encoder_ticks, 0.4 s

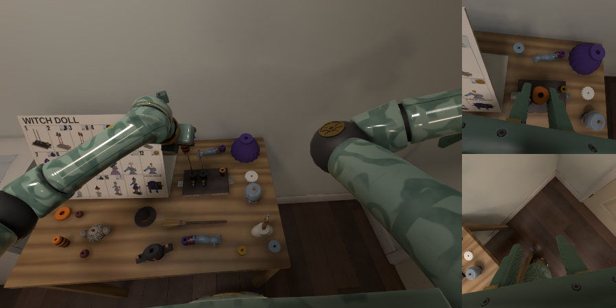R joints 69 -12 59 128 10 -162 -173, 354 -476 374, 28 -18 -94, -51 -86 1, 52. L joints 52 29 -58 105 65 -101 -99, 530 112 225, 48 -12 -87, -17 -99 4, 25. Torso joints 390. Base. Head -3 52. Camera 124 -4 680, 61 -4 -79, -6 -100 0
2834,1913,2718,3503,2165,207,77,52,2637,2376,1389,3240,2789,896,922,25,390,0,0,2048,2011,2640

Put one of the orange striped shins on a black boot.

2834,1914,2718,3502,2165,208,77,52,2615,2373,1377,3218,2747,942,900,0,390,0,0,2048,2010,2640
